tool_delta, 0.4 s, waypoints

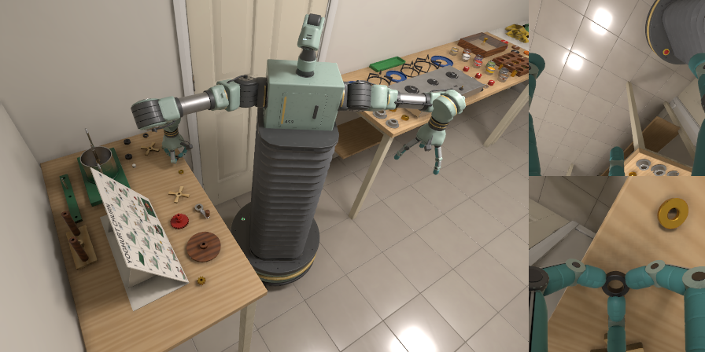R -327 1096 1093, 0 100 0, -83 0 -55, 21, tips 0 -20 132, 15 9 132, -16 9 132. L 642 827 898, 0 100 -1, -100 0 -3, 142, tips 0 82 147, 71 -41 147, -71 -41 147. Base. Camera 1113, 5 73 68, 100 -7 0

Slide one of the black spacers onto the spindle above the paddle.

R474618383500500500486t500504498i494496496m506496496 L500500500 B500500500
